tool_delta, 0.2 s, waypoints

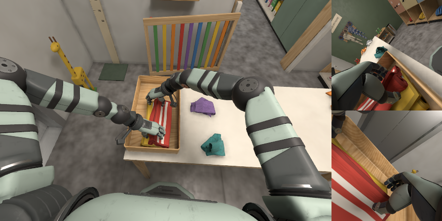R -48 621 424, -1 100 0, -98 -1 19, 51, tips 12 7 105, 17 71 106, 3 71 105, -10 72 102. L -53 623 248, 8 100 0, -99 8 6, 51, tips 13 -8 104, 17 -71 105, 4 -71 105, -11 -71 102. Base. Head 5 58. Camera 686, 0 85 53, 100 0 0

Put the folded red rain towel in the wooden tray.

R501501500t500499499i501501499m500500500r500500500 L500501499500500500499t500500500i500500500m500500500r500500500
